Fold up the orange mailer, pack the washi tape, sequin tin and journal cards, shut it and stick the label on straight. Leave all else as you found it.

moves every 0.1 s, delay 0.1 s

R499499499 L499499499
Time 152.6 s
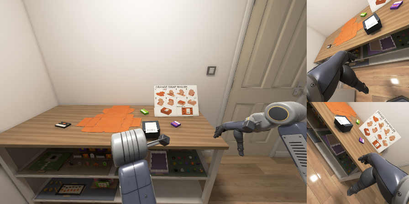C522 R580590345500600500463500593096t515488623i521606624m504606625r487607622l472604602e609594273 L477596322500600500537500407096t515512623i521394624m504394625r487393622l472396602e506597246 E478522

R499496499 L499497499
R500490499e500491500 L500490499e500491500
R500482498e500483499 L500482498e500483499
R499475498e500478500 L499476498e500477500
R499472498e500475502 L499473498e500475502
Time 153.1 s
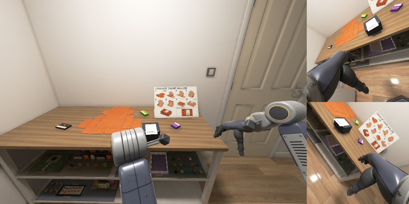C522 R580589345500600500463500593096t515488623i521606624m504606625r487607622l472604602e610593273 L476595322500600500537500407096t515512623i521394624m504394625r487393622l472396602e506597246 E478522

R499474499e500476502 L499474499e500475502
R500478499e500479500 L500478499e500478500
R500480499e500481499 L500480499e500480499
R500484499e499484498 L500485499e500483498
R499492498e499492498 L499492499e499491498
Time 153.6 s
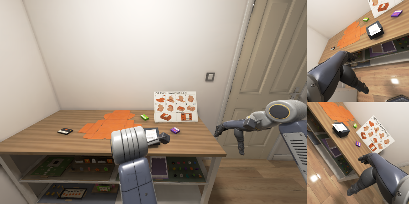C522 R580589346500600500463500593096t515488623i521606624m504606625r487607622l472604602e610593273 L477595322500600500537500407096t515512623i521394624m504394625r487393622l472396602e507596246 E478522

hold
hold
hold
hold
E501501
E515517
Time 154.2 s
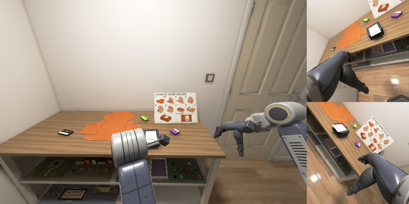C522 R580590345500600500463500593096t515488623i521606624m504606625r487607622l472604602e609594273 L477596322500600500537500407096t515512623i521394624m504394625r487393622l472396602e506597246 E478522

E540545
E569577
E587598
E588599
E570579
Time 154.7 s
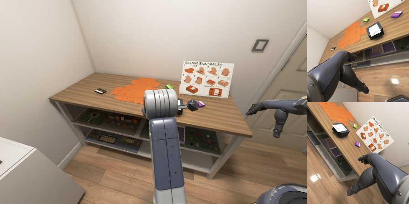C544 R615581313500600500496500600096t515488623i521606624m504606625r487607622l472604602e619585235 L510587326500600500504500400096t515512623i521394624m504394625r487393622l472396602e513588244 E497543

hold
hold
L499500499
hold
hold
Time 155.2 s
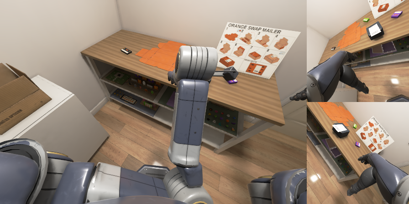C553 R626577297500600500510500599096t515488623i521606624m504606625r487607622l472604602e618581219 L524584325500600500490500401096t515512623i521394624m504394625r487393622l472396602e515585244 E506553

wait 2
B501501499
B505505497
B511512494
B517520491
B523527487
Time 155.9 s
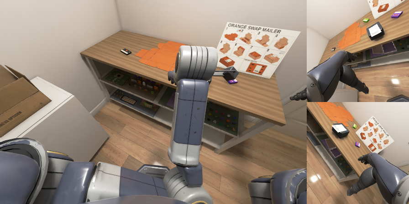C553 R626577298499600500510500599096t515488623i521606624m504606625r487607622l472604602e617581220 L523584325499600500490500401096t515512623i521394624m504394625r487393622l472396602e514585245 E506553

B529533484
B535539481
B539543479
B542546477
B544548475
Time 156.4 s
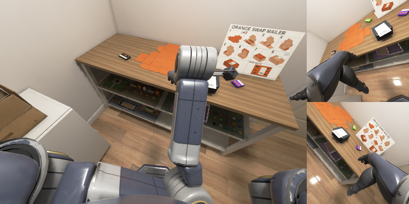C553 R626577297500600500510500599096t515488623i521606624m504606625r487607622l472604602e618581220 L524584325500600500490500401096t515512623i521394624m504394625r487393622l472396602e515585244 E506553

B545550474
B546551474
B546550475
B544549476
B541546477
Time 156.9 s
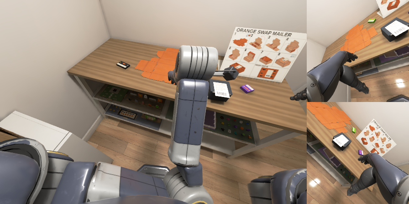C553 R627577297500600500510500599096t515488623i521606624m504606625r487607622l472604602e619581219 L524584325500600500490500401096t515512623i521394624m504394625r487393622l472396602e515585243 E506553

R500499498 B538543479
B534538481
B529532484
B524526487
B518520490
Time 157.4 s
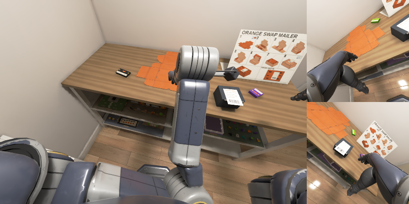C553 R627577297500600500510500599096t515488623i521606624m504606625r487607622l472604602e619581219 L524584325500600500490500401096t515512623i521394624m504394625r487393622l472396602e516585243 E506553

B511513493
hold
B501501499
B501501500
hold
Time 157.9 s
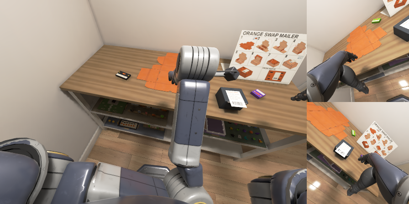C553 R627577297499600500510500599096t515488623i521606624m504606625r487607622l472604602e618581220 L524584325500600500490500401096t515512623i521394624m504394625r487393622l472396602e514585244 E506553

B502502499
B503503498
B504504498
B504505498
B504505497
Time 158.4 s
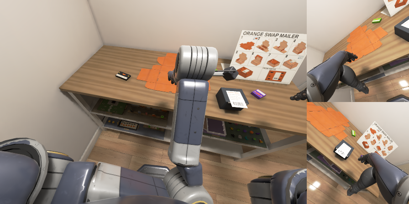C553 R626577297500600500510500599096t515488623i521606624m504606625r487607622l472604602e618581219 L524584325500600500490500401096t515512623i521394624m504394625r487393622l472396602e515585244 E506553

B504505497
B505506497
B506507497
B506507497
B506507497
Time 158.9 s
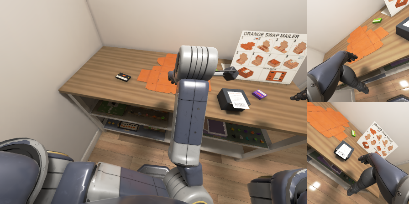C553 R627577297500600500510500599096t515488623i521606624m504606625r487607622l472604602e619581219 L524584325500600500490500401096t515512623i521394624m504394625r487393622l472396602e515585244 E506553

B506507496
B507508496
B507508496
B507508496
B507508496
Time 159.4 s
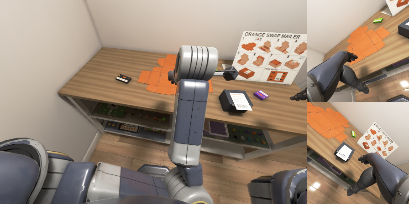C553 R627577297500600500510500599096t515488623i521606624m504606625r487607622l472604602e619581219 L524584325500600500490500401096t515512623i521394624m504394625r487393622l472396602e515585244 E506553

B507508496
B507508496
B507508496
B507508496
B507508497
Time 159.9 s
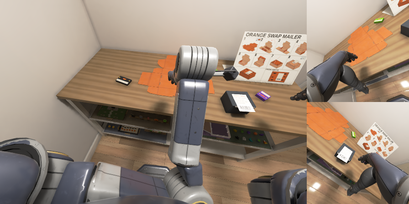C553 R627577297500600500510500599096t515488623i521606624m504606625r487607622l472604602e619581219 L524584325500600500490500401096t515512623i521394624m504394625r487393622l472396602e515585244 E506553

B506507497
B506506497
B506506496
B505506497
B504506497
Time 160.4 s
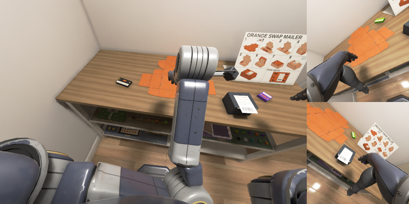C553 R627577297500600500510500599096t515488623i521606624m504606625r487607622l472604602e618581219 L524584325500600500490500401096t515512623i521394624m504394625r487393622l472396602e515585244 E506553

B504505498
B504504498
B503504498
B503503498
B502502499
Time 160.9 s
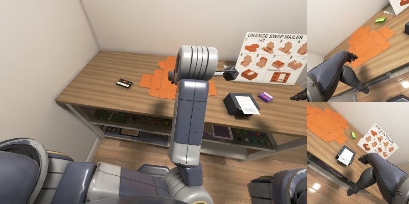C553 R627577297500600500510500599096t515488623i521606624m504606625r487607622l472604602e619581219 L524584325500600500490500401096t515512623i521394624m504394625r487393622l472396602e515585244 E506553

B501502500
hold
hold
hold
hold
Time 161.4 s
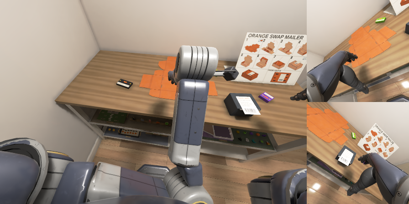C553 R627577297500600500510500599096t515488623i521606624m504606625r487607622l472604602e619581219 L524584325500600500490500401096t515512623i521394624m504394625r487393622l472396602e515585244 E506553

hold
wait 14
E505500
E523498
E551494
E584489
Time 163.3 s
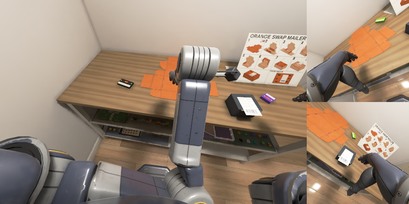C553 R630577291500600500515500599096t515488623i521606624m504606625r487607622l472604602e618581213 L529584324500600500485500401096t515512623i521394624m504394625r487393622l472396602e516585243 E508552

E614484
E636481
E648480
E649480
E638481
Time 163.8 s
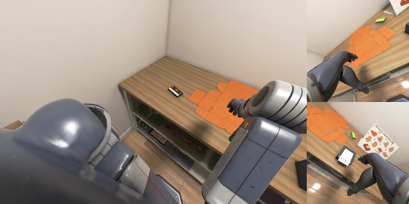C547 R639579195500600500572500569096t515488623i521606624m504606625r487607622l472604602e582583141 L579586283500600500428500431096t515512623i521394624m504394625r487393622l472396602e519587227 E546547

E617484
E587488
E552493
hold
hold
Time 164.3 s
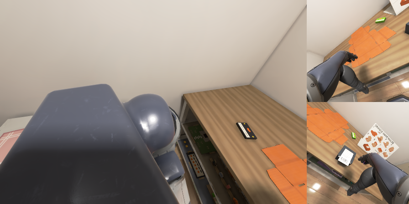C543 R603581127500600500597500523096t515488623i521606624m504606625r487607622l472604602e527585109 L595587233500600500403500477096t515512623i521394624m504394625r487393622l472396602e516588215 E576543

hold
hold
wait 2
E498500
E484502
E458506
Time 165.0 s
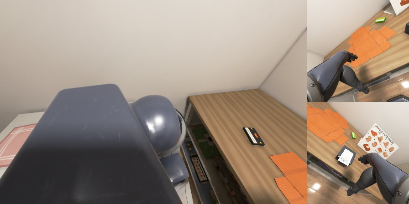C543 R603581127500600500597500523096t515488623i521606624m504606625r487607622l472604602e527585109 L595587233500600500403500477096t515512623i521394624m504394625r487393622l472396602e516588215 E576543

E425511
E394516
E370520
E357521
E356521
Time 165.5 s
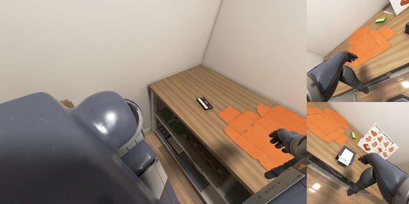C548 R640579199500600500571500571096t515488623i521606624m504606625r487607622l472604602e585583144 L578585285500600500429500429096t515512623i521394624m504394625r487393622l472396602e519586228 E545548

E368519
E391516
E423512
hold
hold
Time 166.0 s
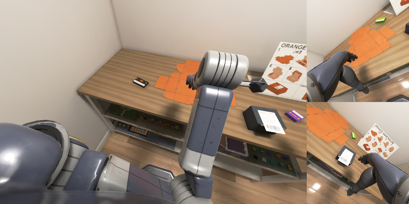C553 R634577280500600500523500597096t515488623i521606624m504606625r487607622l472604602e616581204 L536584321500600500477500403096t515512623i521394624m504394625r487393622l472396602e516585241 E513553

hold
hold
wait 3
R499498499 L499498499
R499492499e500493500 L499493499e500493500
R499484499e500485500 L499484499e500485500
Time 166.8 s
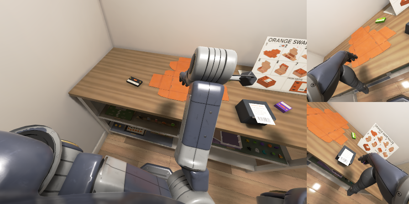C553 R633577283500600500521500598096t515488623i521606624m504606625r487607622l472604602e617581207 L534583322500600500479500402096t515512623i521394624m504394625r487393622l472396602e516584242 E512553

R498477499e501479501 L498477499e501478501
R498474499e502477502 L498475499e502477502
R498477499e501480501 L499478500e501480501
R499481499e500482500 L499481500e500481500
R499482499e499482500 L499482499e500482500
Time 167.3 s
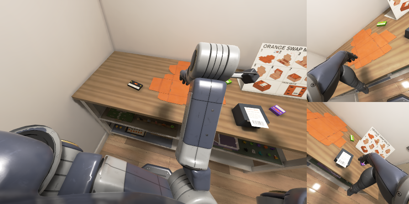C553 R633575283500600500521500598096t515488623i521606624m504606625r487607622l472604602e617580207 L534582322500600500479500402096t515512623i521394624m504394625r487393622l472396602e517583242 E512553

R499482499e499483500 L499482499e499483500
R498488499e498487499 L498488499e498486498
Le498494498
hold
hold
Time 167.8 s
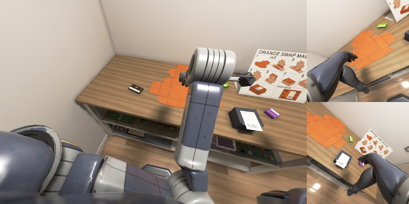C553 R633578283500600500521500598096t515488623i521606624m504606625r487607622l472604602e617582207 L534584322500600500479500402096t515512623i521394624m504394625r487393622l472396602e516585242 E512553

hold
hold
B503499498
L499499499 B514497491
B527494482
B534492477
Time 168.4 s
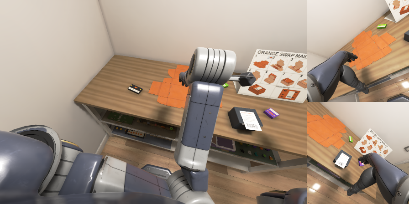C553 R633577284500600500521500598096t515488623i521606624m504606625r487607622l472604602e618582209 L534583322500600500479500402096t515512623i521394624m504394625r487393622l472396602e518585245 E512553

R502502506 B531492479
B519495488
hold
hold
hold
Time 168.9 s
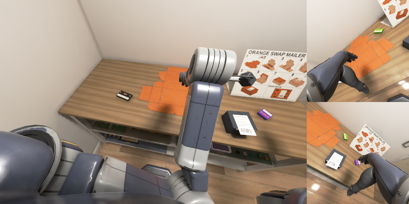C553 R632578282499600499521501598096t515488623i521606624m504606625r487607622l472604602e615581204 L533584321499600499479499402096t515512623i521394624m504394625r487393622l472396602e515585239 E512553

hold
hold
hold
hold
hold
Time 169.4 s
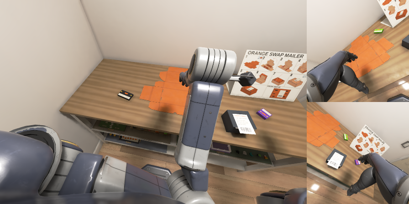C553 R633578283499600499521501598096t515488623i521606624m504606625r487607622l472604602e616581206 L534584322499600500479499402096t515512623i521394624m504394625r487393622l472396602e516585241 E512553

hold
hold
L499500501
L499499503
L498497505502500499500
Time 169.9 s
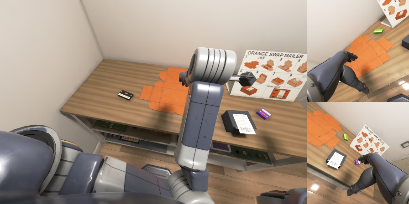C553 R633577283500600500521500598096t515488623i521606624m504606625r487607622l472604602e617581207 L534584322500600500479500402096t515512623i521394624m504394625r487393622l472396602e516585242 E512553

L497494509503500498500e500504510
L497493514504500498500e500505516
L496492518505500499500e499505519
L495490521506500498500e498507522
L494489524507500498500e497508526
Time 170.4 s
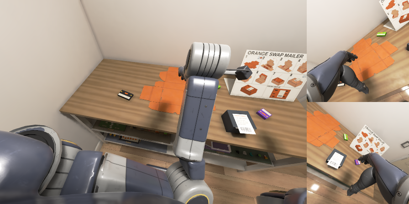C553 R633577283500600500521500598096t515488623i521606624m504606625r487607622l472604602e617581207 L533581330502600507479507402096t515512623i521394624m504394625r487393622l472396602e516587251 E512553

L492488527507501498500e496507529
L490486530508501499500e494507532
L489486531509501499500e491509534
L487487532510501500500e488511536
L485488533510502501500e485511538
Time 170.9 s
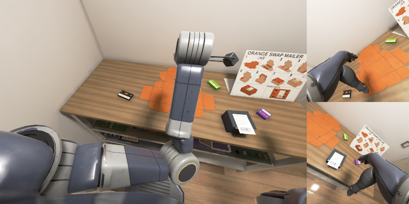C553 R633577283500600500521500598096t515488623i521606624m504606625r487607622l472604602e617582207 L529574346504598521478522405096t515512623i521394624m504394625r487393622l472396602e512592268 E512553

L483490534509502502500e481511539
L481492534509503502500e477511539
L479495533508503503500e473512537
L477497532508503505500e469512536
L476501532507503506500e465512534
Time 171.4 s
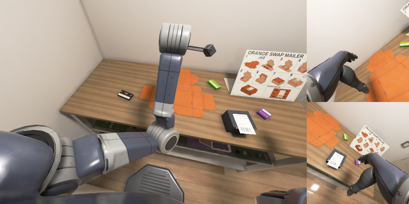C553 R633577283500600500521500598096t515488623i521606624m504606625r487607622l472604602e617581206 L519569366500593537472535411096t515512623i521394624m504394625r487393622l472396602e499598289 E512553

L474507530505504506500e462512532
L471511528503504506500e459512529
L469516526502504506500e456512525
L468520524500504506500e454511520
L466525521498504506500e453511515
